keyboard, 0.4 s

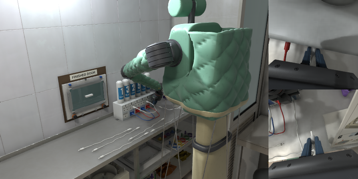R 379 745 1928, -28 91 29, 72 0 69, 12. L 164 835 2050, -28 92 29, 72 0 69, 16. Base. Camera 880, -1 31 95, 100 4 0

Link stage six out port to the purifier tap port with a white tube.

R> x12 L> d2 s2 z11
